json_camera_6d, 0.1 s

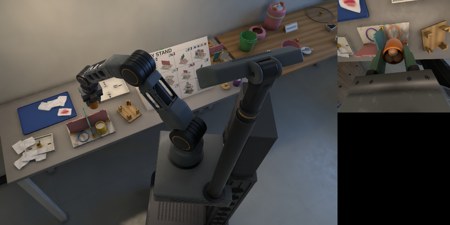R -368 -59 1330, -12 51 85, 86 -38 35, 45. Base. Camera 1219, 1 -59 -81
{"arm": {"position": [-0.368, -0.059, 1.330], "rotation": [-0.500, -0.774, 0.389, 0.857, -0.380, 0.347], "gripper": 0.045}, "base": [0.000, 0.000, 0.000]}

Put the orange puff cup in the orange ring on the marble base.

{"arm": {"position": [-0.373, -0.035, 1.370], "rotation": [-0.498, -0.777, 0.384, 0.858, -0.379, 0.347], "gripper": 0.039}, "base": [0.000, 0.000, 0.000]}
